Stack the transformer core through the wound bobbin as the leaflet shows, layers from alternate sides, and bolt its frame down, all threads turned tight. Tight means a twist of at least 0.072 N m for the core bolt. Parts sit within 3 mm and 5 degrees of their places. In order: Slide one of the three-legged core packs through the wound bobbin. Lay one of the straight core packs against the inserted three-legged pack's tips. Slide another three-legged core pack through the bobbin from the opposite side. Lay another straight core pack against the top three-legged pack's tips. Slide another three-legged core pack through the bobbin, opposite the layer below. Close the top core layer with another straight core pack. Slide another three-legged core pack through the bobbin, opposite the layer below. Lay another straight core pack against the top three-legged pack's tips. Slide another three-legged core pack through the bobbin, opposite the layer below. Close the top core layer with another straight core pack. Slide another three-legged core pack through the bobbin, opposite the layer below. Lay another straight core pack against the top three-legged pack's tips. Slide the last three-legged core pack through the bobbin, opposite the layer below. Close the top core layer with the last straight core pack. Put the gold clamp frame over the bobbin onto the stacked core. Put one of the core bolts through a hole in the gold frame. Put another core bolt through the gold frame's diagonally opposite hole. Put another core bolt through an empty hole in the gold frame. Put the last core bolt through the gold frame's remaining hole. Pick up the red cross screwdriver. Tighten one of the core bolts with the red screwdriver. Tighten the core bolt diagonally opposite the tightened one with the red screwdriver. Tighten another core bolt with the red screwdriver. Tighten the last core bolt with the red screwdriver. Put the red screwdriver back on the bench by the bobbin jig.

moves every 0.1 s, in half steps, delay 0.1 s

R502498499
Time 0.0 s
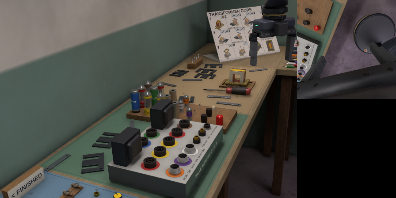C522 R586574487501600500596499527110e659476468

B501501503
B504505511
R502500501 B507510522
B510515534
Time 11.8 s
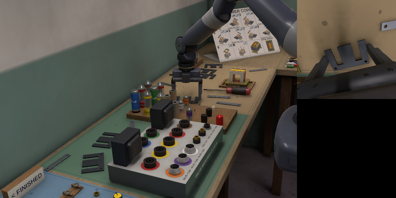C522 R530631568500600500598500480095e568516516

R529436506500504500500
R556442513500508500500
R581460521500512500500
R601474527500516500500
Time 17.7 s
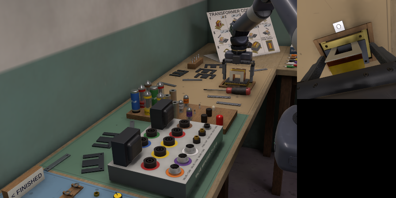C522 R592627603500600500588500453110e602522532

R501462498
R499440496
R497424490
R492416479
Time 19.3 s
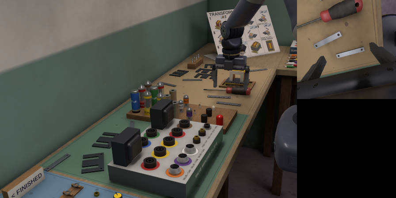C522 R571620552500600500589500455110e591493505

R492506479
R498502492
hold
hold
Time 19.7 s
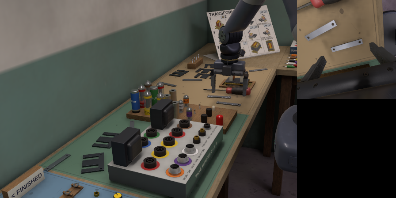C522 R569622548500600500589500455110e590493504

hold
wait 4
R502508499
R502520499
R502536499
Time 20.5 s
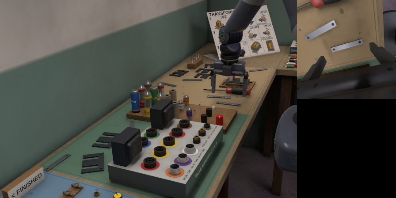C522 R569623548500600500589500455110e589494506

R502544499500498500500
R500538500
R500528500
R501518498
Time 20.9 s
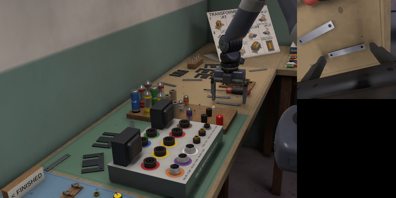C522 R569631549500600500590500456110e587499511

R501508498
hold
hold
hold
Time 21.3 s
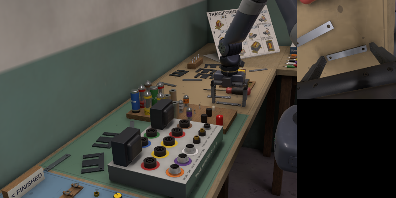C522 R569633548500600500590499456110e587500511

R501502498501500502476
hold
hold
R496502501
hold
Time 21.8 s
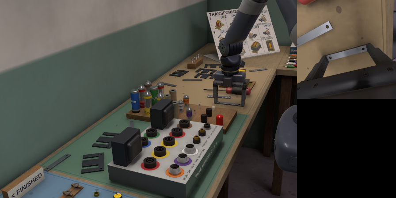C522 R570633548501600500590499456096e587500511

hold
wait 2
R499490498
R500472500501498502500
R504444507500490500500
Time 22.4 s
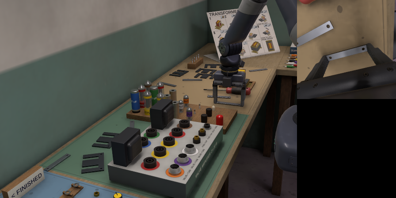C522 R569632548500600500590500456095e588498510

R509426518500474500500
R519428538500446500500
R526442557502422499500
R532462570502406499500
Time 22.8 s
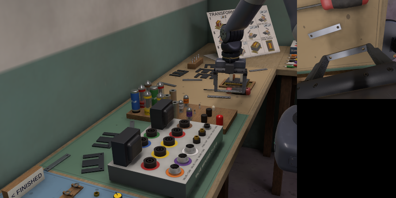C522 R571619553500600500597500476095e592493505

R535476573500398500500
R536484575500396500500
R534486576502396499500
R533486574504396499500
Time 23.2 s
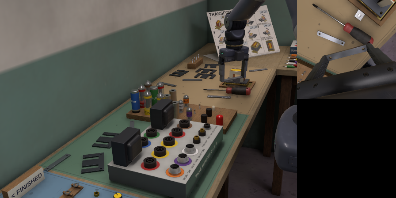C522 R579612571499600499583501556095e597497512

R533484574502396499500
R535484573502396499500
R535484573502396499500
R533484572502396499500
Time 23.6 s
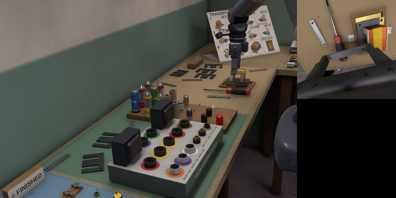C522 R585610585499600499529501596095e600502518

R533484574502396499500
R533488572502396499500
R535498571502398499500
R528522561502408499500
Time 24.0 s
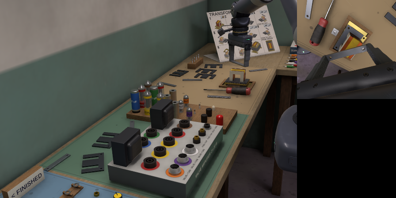C522 R592607602500600499454501589095e604512526

R522546548502422499500
R511564524502450499500
R502572508502474501500
R498558499
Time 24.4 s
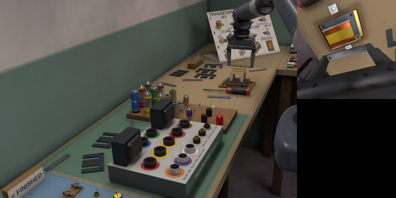C522 R597618612500600499413501549095e605527535

R498538494502498499500
R499514496
R499502496
hold
